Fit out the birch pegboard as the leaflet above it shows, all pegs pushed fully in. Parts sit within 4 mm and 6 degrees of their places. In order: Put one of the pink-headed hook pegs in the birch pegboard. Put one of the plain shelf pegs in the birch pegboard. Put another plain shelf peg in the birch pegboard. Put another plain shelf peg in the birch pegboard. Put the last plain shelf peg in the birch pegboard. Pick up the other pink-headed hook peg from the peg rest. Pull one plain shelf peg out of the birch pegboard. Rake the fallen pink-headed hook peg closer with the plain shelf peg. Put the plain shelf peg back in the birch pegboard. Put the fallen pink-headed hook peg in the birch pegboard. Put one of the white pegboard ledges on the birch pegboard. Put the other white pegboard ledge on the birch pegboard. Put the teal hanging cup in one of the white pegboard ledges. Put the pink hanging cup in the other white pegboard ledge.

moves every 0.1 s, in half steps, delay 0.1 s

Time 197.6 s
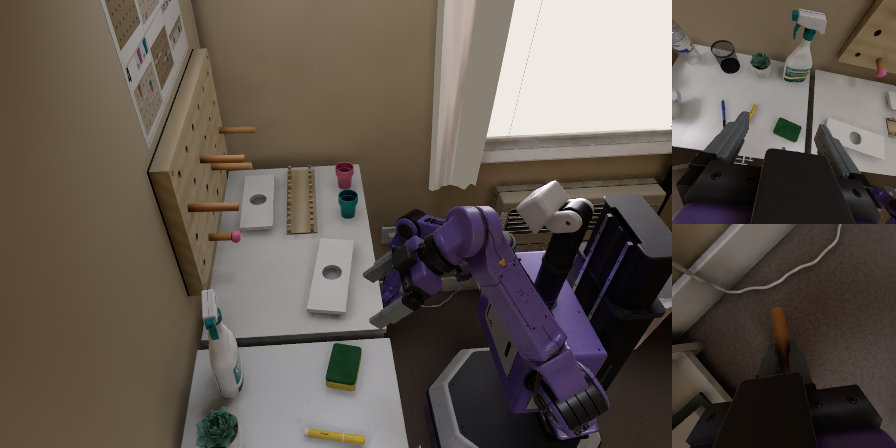C543 R554908561518592535589500454018e559775546 L513673386429571496494500600094e596696352

R500448500e500448500 L500448500e501446499
R500446500e500446500 L500446500e500446500
R500446500e500446500 L500446500e500446500
R500448500e500448500 L500448500e500446497
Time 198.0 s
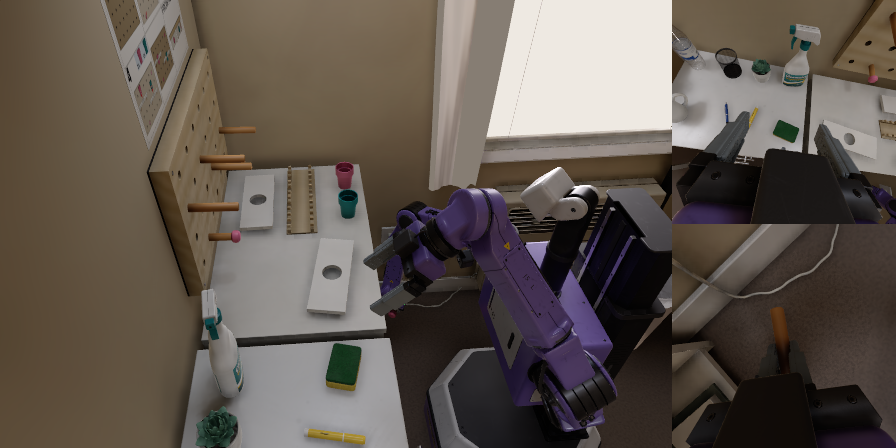C543 R554898561518592535589500454018e559764546 L513663386429571496494500600094e596685352

R500446500e500446500 L500446500e500446500
R500446500e500446500 L500446500e500446500
R500446500e500446500 L500446500e500446500
R500444500e500444500 L500444500e500446500
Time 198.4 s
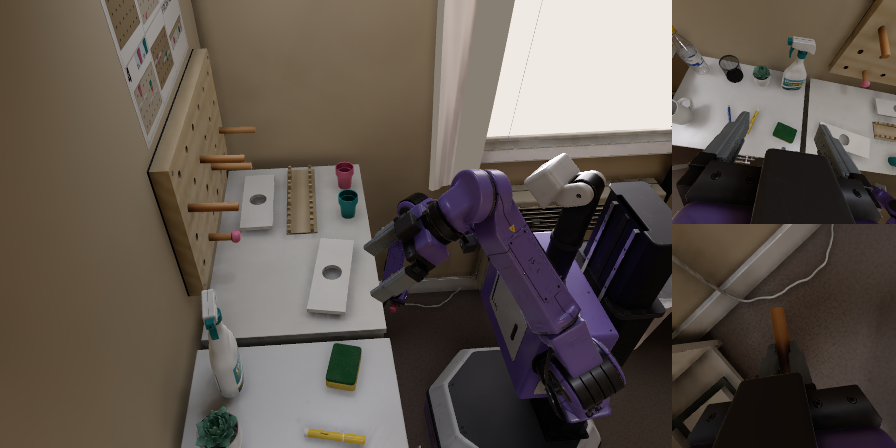C543 R554890560518592535589500454018e559757546 L513656386429571496494500600094e596678352

R500444500e500446500 L500444500e500446500
R500444500e500446500 L501446499e500446500
R501446501e500448500 L501448499e501448499
R500448500e500448500 L500448500e501448499
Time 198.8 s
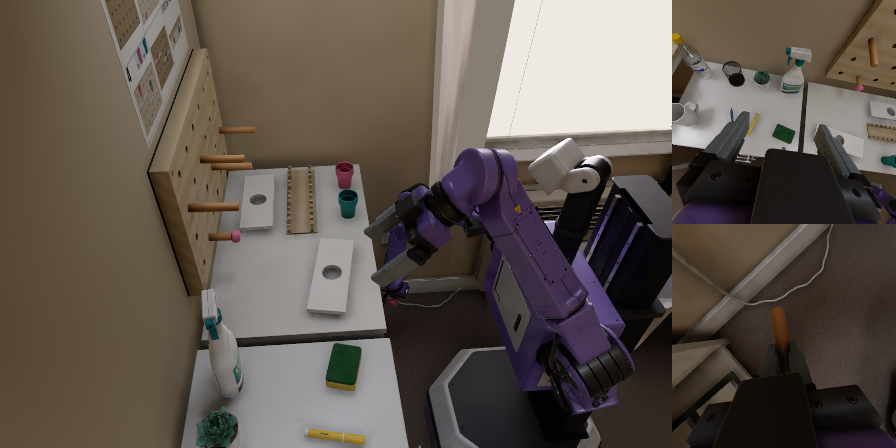C543 R554881561518592535589500454018e559748546 L513646386429571496494500600094e596669352

R500448500e499448499 L500448500e500446497
R500446500e500446500 L500444500e500444500
R500446500e500446500 L500446500e499446499
R500446500e500448500 L500446500e500446500
